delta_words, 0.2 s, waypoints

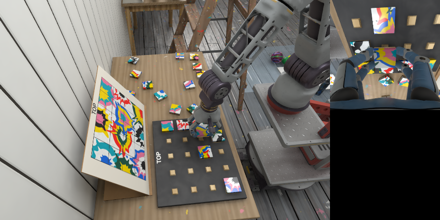R 145 677 438, -1 100 0, -100 -1 -8, 45, tips 19 -30 146, 18 31 146, -18 31 146, -18 -30 146. Camera 746, -1 78 63, 100 1 0

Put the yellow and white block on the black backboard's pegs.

R right 1 down 1 near 9 tipnear 1 ccw 1 close 15t500509498i500486497m500487497r500514497
